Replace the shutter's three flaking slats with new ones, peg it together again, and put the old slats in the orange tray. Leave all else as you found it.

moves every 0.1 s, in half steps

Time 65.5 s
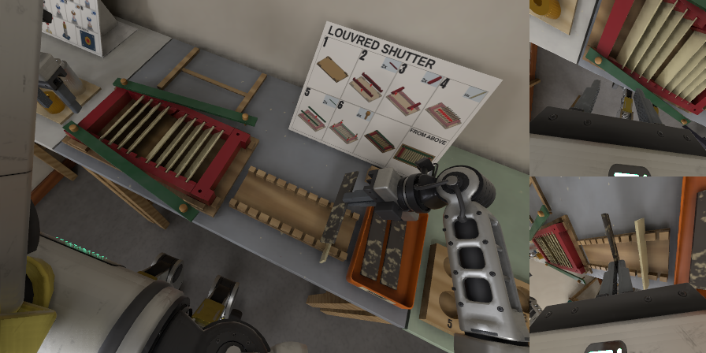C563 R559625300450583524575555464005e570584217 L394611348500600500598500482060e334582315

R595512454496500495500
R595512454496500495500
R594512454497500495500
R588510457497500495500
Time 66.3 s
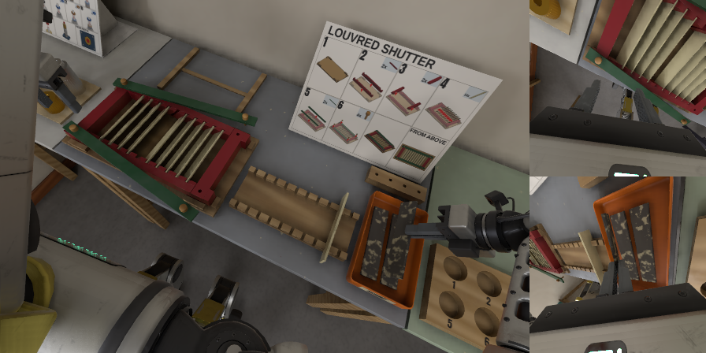C563 R591629284454586521578550463005e570584217 L394611348500600500598500482060e334582315

hold
hold
hold
hold
R500510500
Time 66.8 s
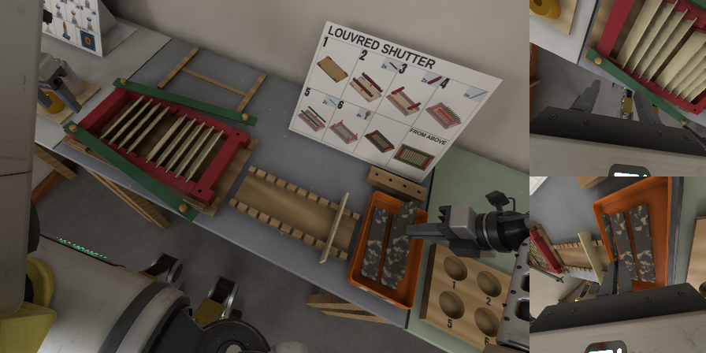C563 R591630284455586522578550463005e570584217 L394611348500600500598500482060e334582315

R502522499
R502540499
R500552500499500498500
R500548500
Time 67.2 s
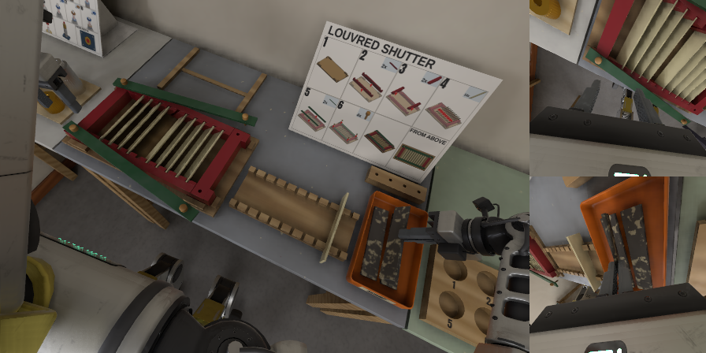C563 R591639284455587521578550462005e570585217 L394611348500600500598500482060e334582315

R500536500
R502526499
R502518499502500499527
hold
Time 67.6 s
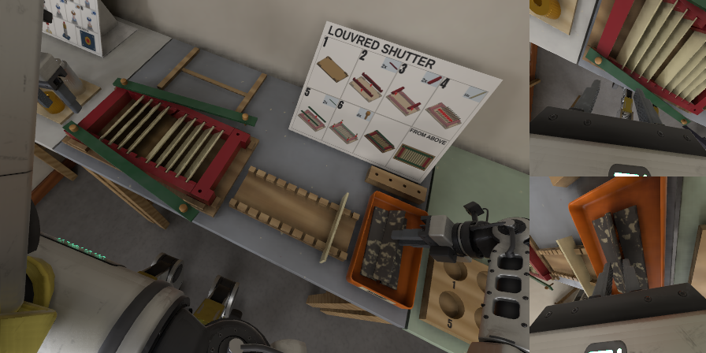C563 R591644284455587522578550463032e570587218 L394611348500600500598500482060e334582315

R502498499500500500500
R506488499
R512476497
R515460490499500498500
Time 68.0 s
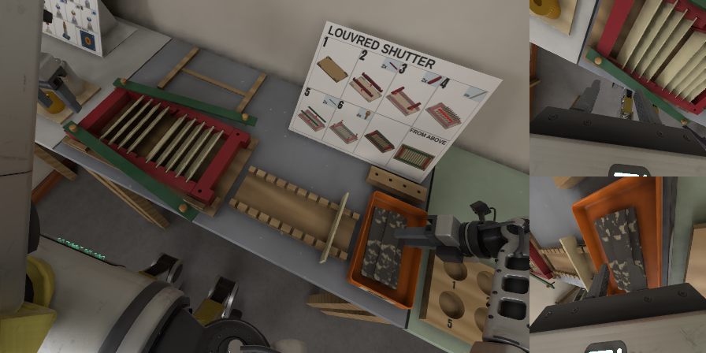C563 R593640284455587521578550463032e570586218 L394611348500600500598500482060e334582315

R515450490498500496500
R491460500495500489500
R461478512491500482500
R434492521489500477500
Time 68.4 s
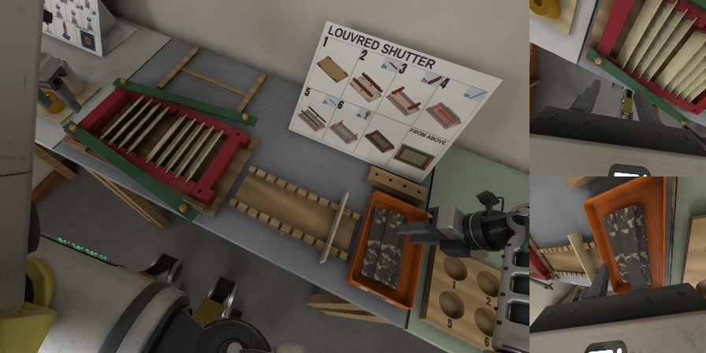C563 R588633284465592517583539461032e569583215 L394611347500600500598500482060e334582315

R416502528486500471490
R406506530485500469500
R406504530485500469500
R412502529486500471500e509518540
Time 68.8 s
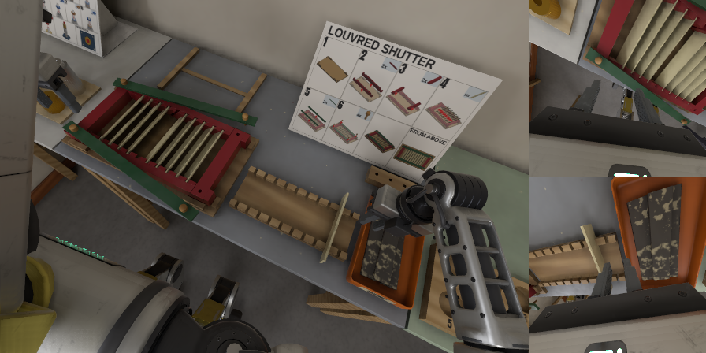C563 R568634291487599506590514458022e569583215 L394611347500600500598500482060e334582315

R422500527490500474500e507518550
R443500521491500482500
R465502510495500489500
R485502505497500495500
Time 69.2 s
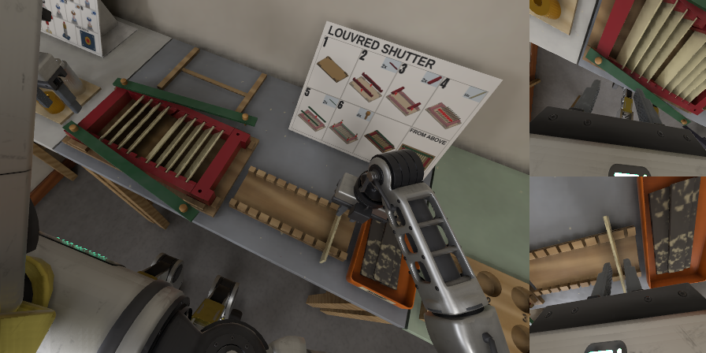C563 R557634295501600500590500457022e570587224 L394611348500600500598500482060e334582315

hold
R500500500
hold
hold
R500508500
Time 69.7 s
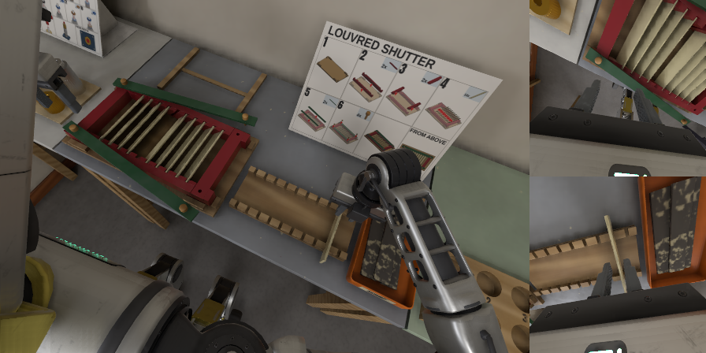C563 R557634295501600500590499457022e570587224 L394611348500600500598500482060e334582315

R498518501
R498528501501500502500
R496534500
R497530499
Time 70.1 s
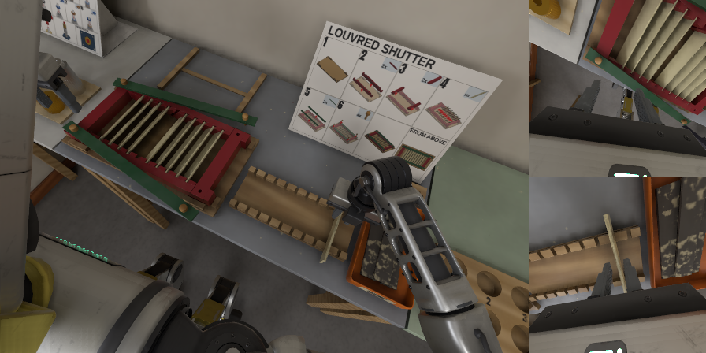C563 R556640295500600500590500457022e570588224 L394611348500600500598500482060e334582315

R498522501
R500516500
R500512500500500500478
hold
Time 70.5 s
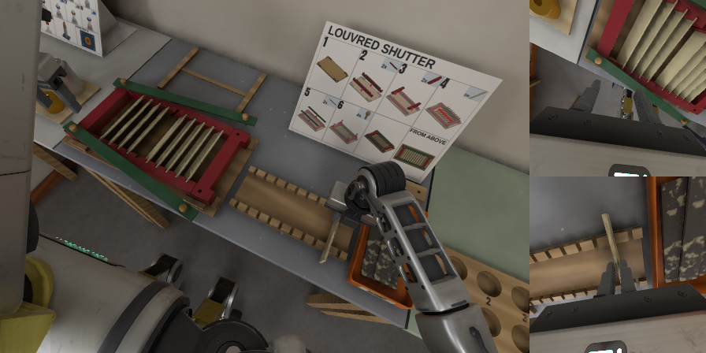C563 R556644295500600500590500457005e570589224 L394611347500600500598500482060e334582315

hold
hold
R500496500
R500486500
R500474500
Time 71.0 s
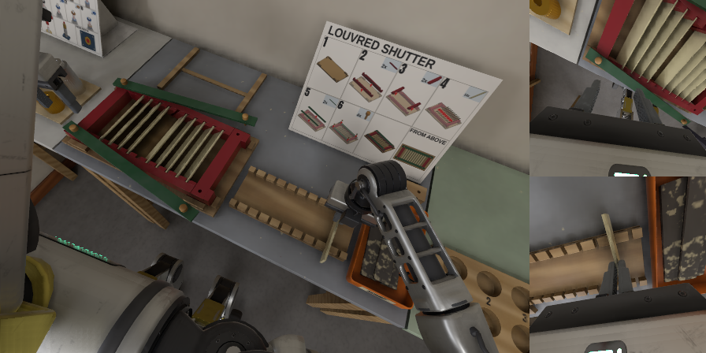C563 R556642295500600500590500457005e570588224 L394611348500600500598500482060e334582315

R500452500
R498434501
R484436508500500504500
R467450518502500508500
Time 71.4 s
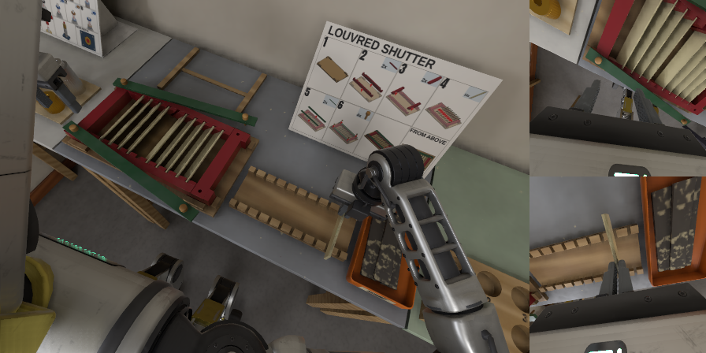C563 R555630296499600501590502457005e570587226 L394611347500600500598500482060e334582315

R441470533503500512500
R417488545506500517500
R406496553507500519500e496514560
R402496554508500521500e491516564
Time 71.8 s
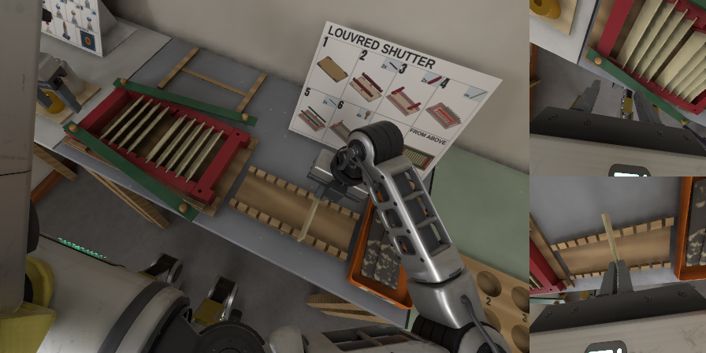C563 R538626305487599505590513458005e570590237 L394611347500600500598500482060e334582315

R402496554508500521500
R401498553508500521500
R401498553510500520500
R401500553510500520500
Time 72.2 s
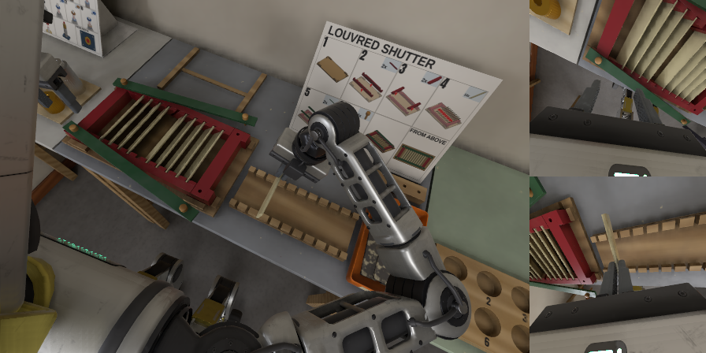C563 R516625317473596511586529459005e566595252 L394611348500600500598500482060e334582315

R401500553508498521500
R402502554508498521500
R404504554508500521500
R403504552510500520500
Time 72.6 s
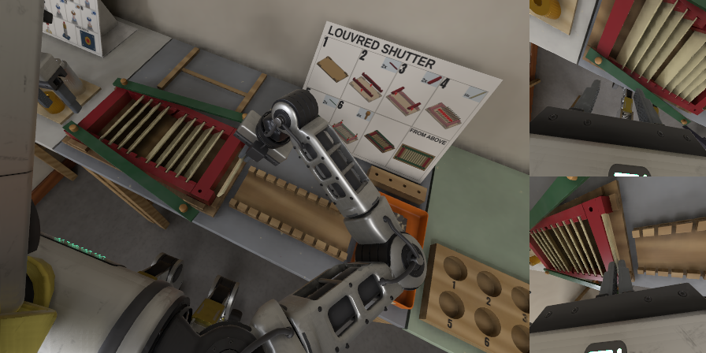C563 R494625329458589515581545462005e558601266 L394611348500600500598500482060e334582315

R402502554509500518500
R402504554507500519500
R404506554508500521500
R404506554510500520500
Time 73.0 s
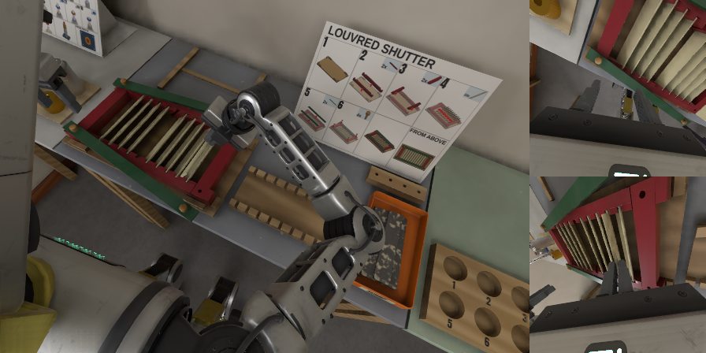C563 R472626341445581520573558465005e547606278 L394611348500600500598500482060e334582315

R404506554510500520500
R407508552510500520500
R421516543507502514500
R438524532504502509500
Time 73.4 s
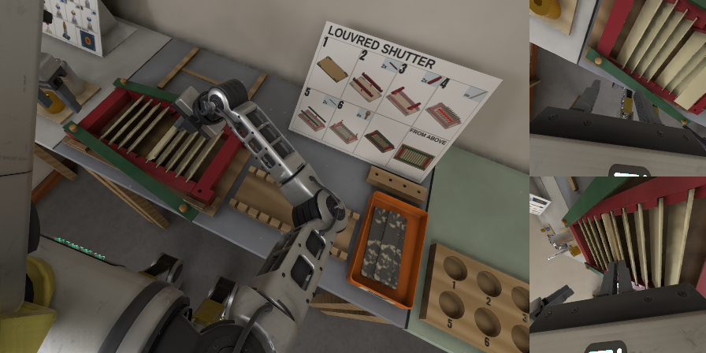C563 R452629351435572524565569468005e534611287 L394611348500600500598500482060e334582315

R460524522
R478520515503500501500
R492512506
R498504501
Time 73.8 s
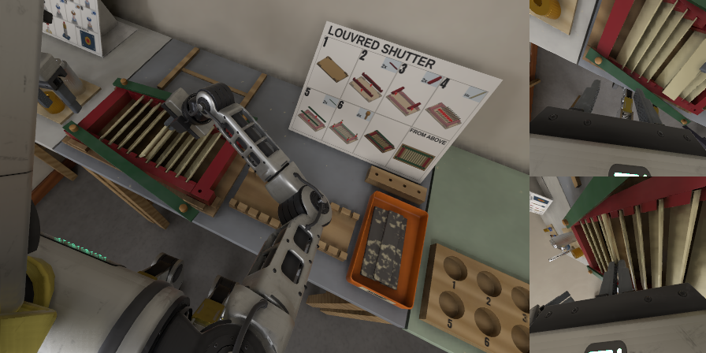C563 R446633355433570525563571469005e529613289 L394611348500600500598500482060e334582315

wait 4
R503500501
hold
hold
hold
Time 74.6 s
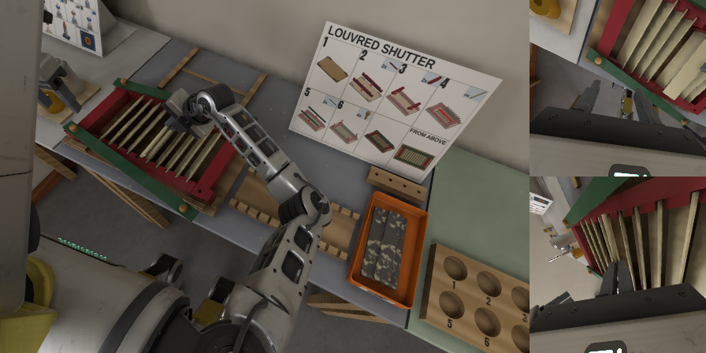C563 R446633355434570525564571469005e529613289 L394611348500600500598500482060e334582315

R494508501
R487516502
R486516503
R489510505
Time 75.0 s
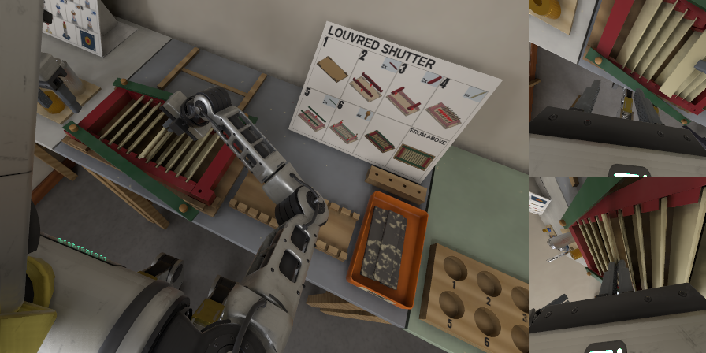C563 R444635356434570525564571470005e527614289 L394611348500600500598500482060e334582315

R494508505
R496508506
R495508507
R492510506501502497500
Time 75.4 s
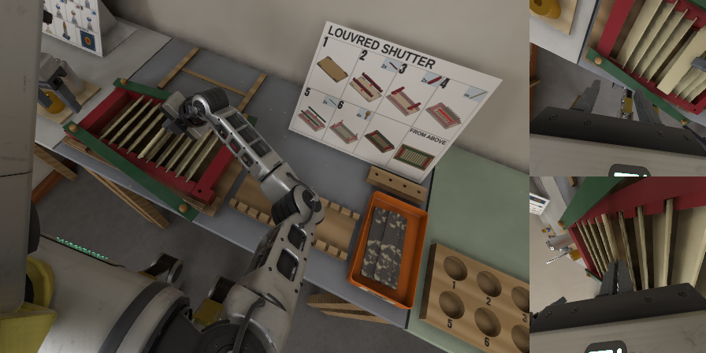C563 R442637357434570525564571470005e525614290 L394611347500600500598500482060e334582315

R487514506503504496500
R485516505504506498500
R483518506504506498500
R481518507504504498500
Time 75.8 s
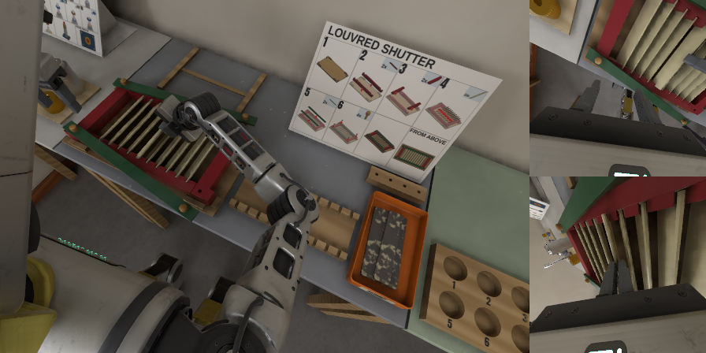C563 R439641358436571530564570469005e523615290 L394611347500600500598500482060e334582315

R483516506
R485514505
R491510504
R495506503
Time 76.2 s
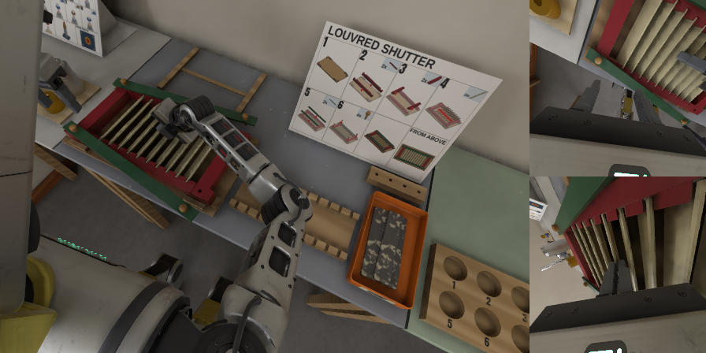C563 R436644359436571531564571469005e520616291 L394611348500600500598500482060e334582315

hold
R497502499
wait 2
R497502499500500500514
R498502501500500500508
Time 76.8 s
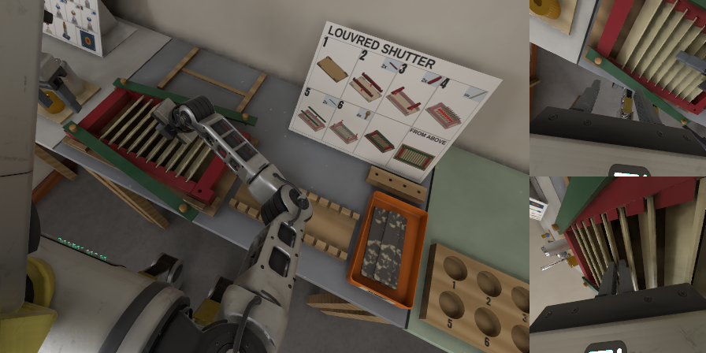C563 R436644359436571531564571470019e520617291 L394611347500600500598500482060e334582315

hold
hold
R504494498
R511486495
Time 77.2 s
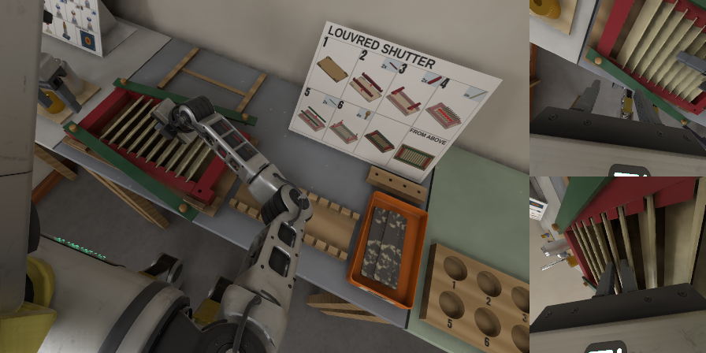C563 R436643359436571531564571470013e520616291 L394611348500600500598500482060e334582315

R526472490
R544454481
R550448469498498496500
R545454460498492492500
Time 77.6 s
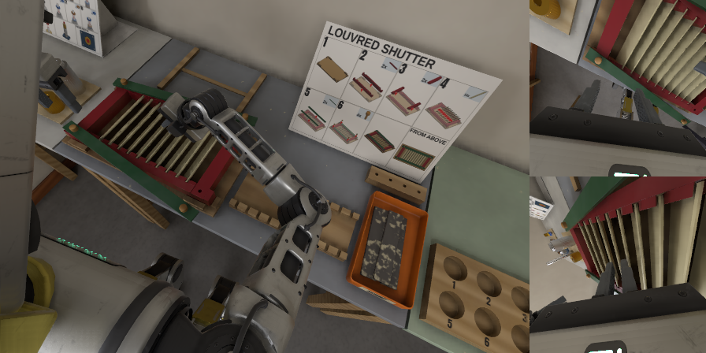C563 R445633353437572530565569470013e528613289 L394611347500600500598500482060e334582315

R535468452499486485517
R525484446499480480500
R518494440498476477500
R516498437498476472500
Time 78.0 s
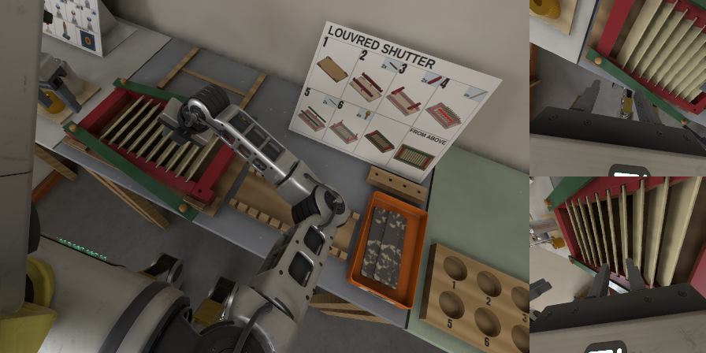C563 R451630341446581520579558481030e535608288 L394611348500600500598500482060e334582315

R516498437498476472500
R517496438498474474500
R517496438498474474500
R517496438498476472500
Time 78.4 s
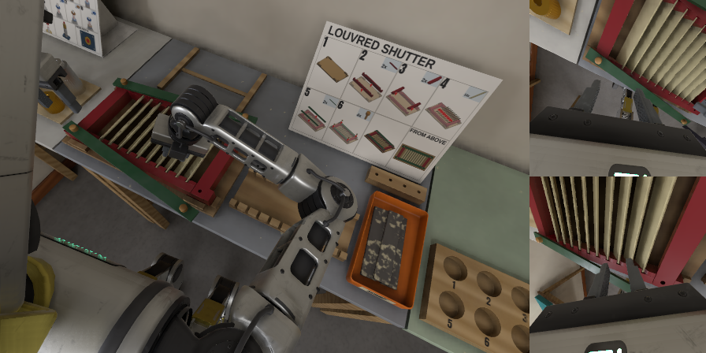C563 R455629327461591511592540497030e537602289 L394611348500600500598500482060e334582315

R517496438498476472500
R517496438496474473500
R519496438496474473500
R519494438498476474500
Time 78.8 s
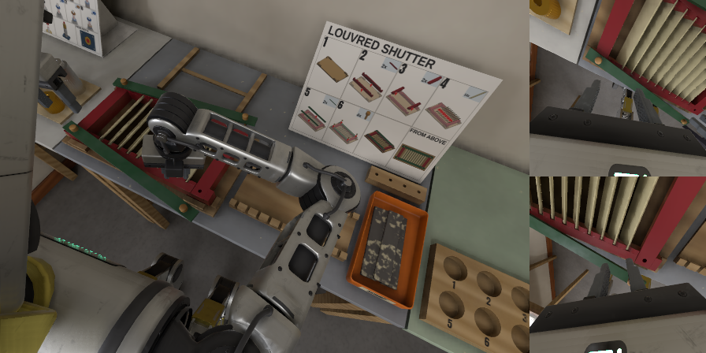C563 R459628313479598503597520515030e536596291 L394611348500600500598500482060e334582315

R518494440498476474500
R517494443497476475500e494452514
R514502451498480479500e493444512
R511514463498486483500e497458508
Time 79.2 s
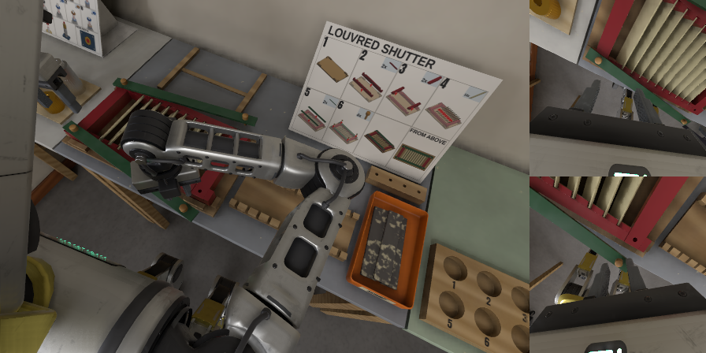C563 R462628302496600501595503530030e535587294 L394611347500600500598500482060e334582315

R507522477499490489500e495482504
R502526490e498498501
R501522497e499506498
R502510499
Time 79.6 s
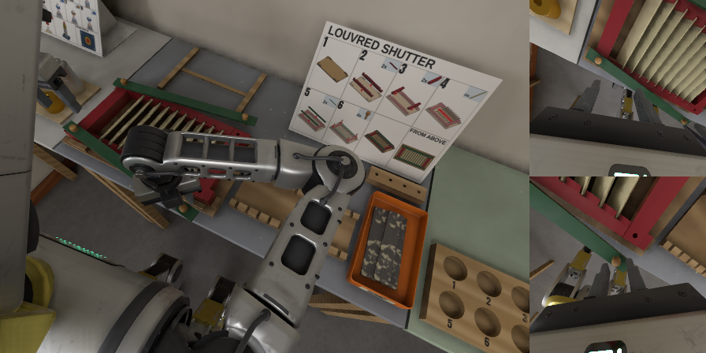C563 R463633300500600500594500533030e534585294 L394611348500600500598500482060e334582315

hold
hold
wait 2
R497510499
R496518497499500498500
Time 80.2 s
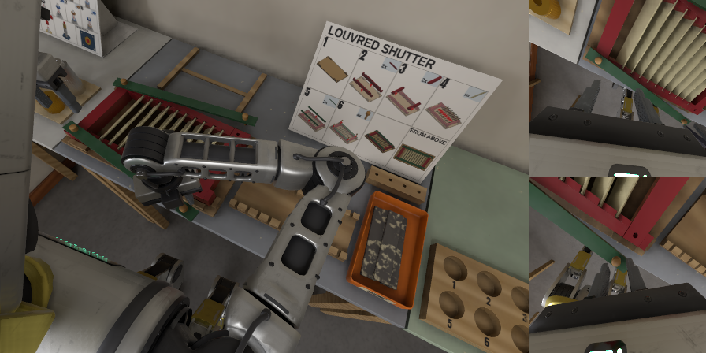C563 R462634299500600500594500533030e534586294 L394611347500600500598500482060e334582315

R496522497
R496522497
R499518498
R499512498
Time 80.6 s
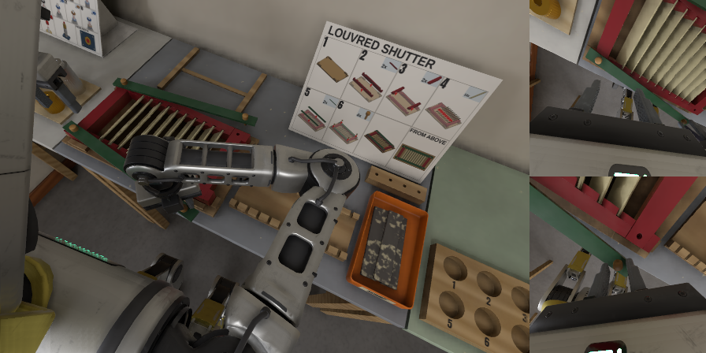C563 R462638299500600500594500533030e534589294 L394611348500600500598500482060e334582315

R500506500
R500502500500498500500
hold
R500500500500500500470
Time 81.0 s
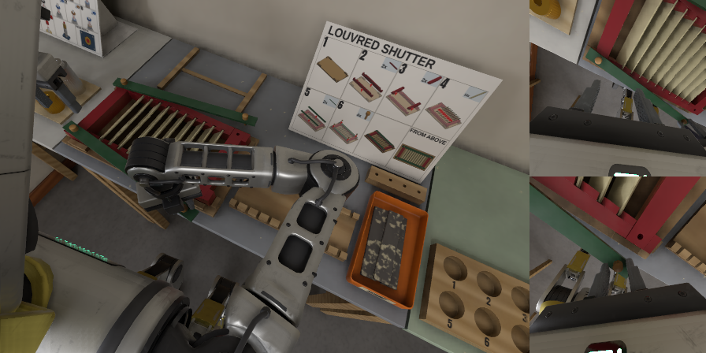C563 R462639299500600500594500534030e534589294 L394611348500600500598500482060e334582315

hold
hold
hold
R501498502
R504494507
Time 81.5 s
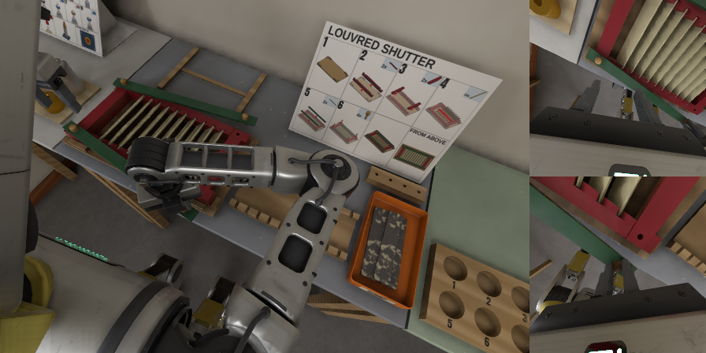C563 R462639299500600500594500534016e534589294 L394611348500600500598500482060e334582315

R509486514
R512480521
R514478524
R515478526
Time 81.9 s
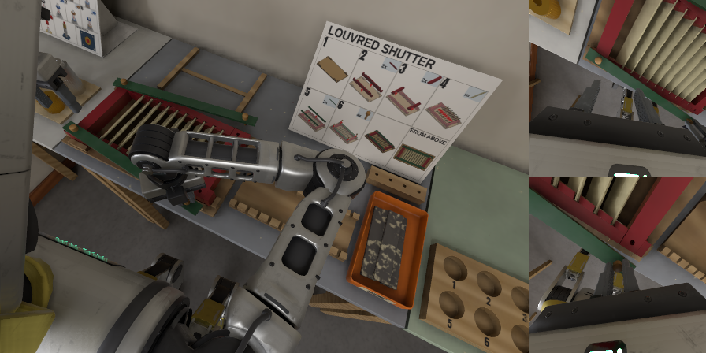C563 R464635303501600500594500534016e535587294 L394611347500600500598500482060e334582315

R515478526
R515486526
R514496524
R513500523
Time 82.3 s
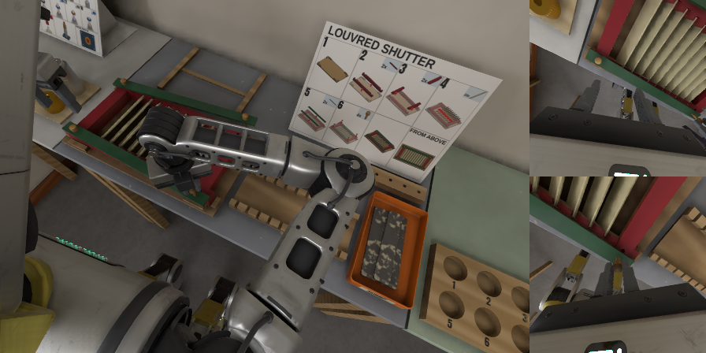C563 R468632309500600500594500534016e538585292 L394611348500600500598500482060e334582315

R511500519
R506500513
hold
hold
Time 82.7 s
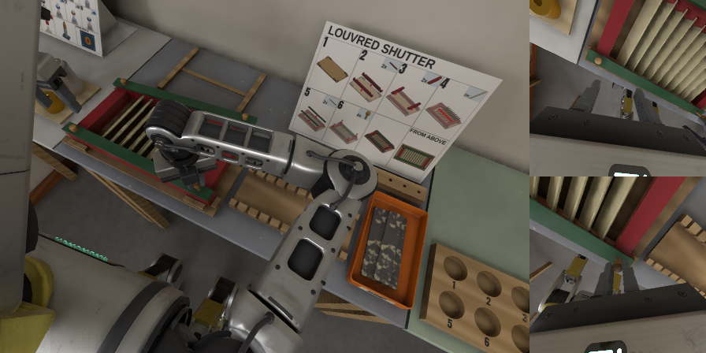C563 R469632311500600500594500534016e538585292 L394611348500600500598500482060e334582315

hold
hold
hold
R497500499
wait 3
R502502499
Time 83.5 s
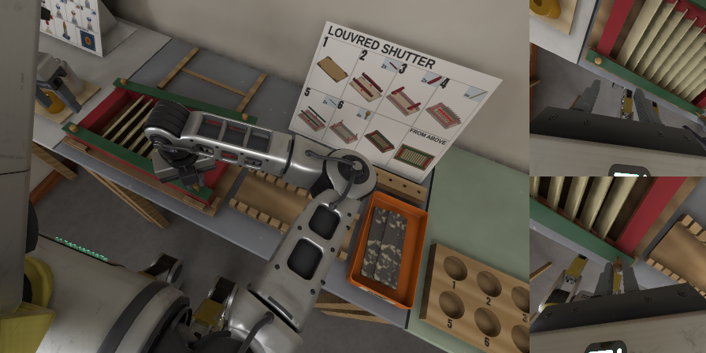C563 R469632311500600500594500534016e538585292 L394611348500600500598500482060e334582315

R502504499
R502508499
R500512500
R500516500
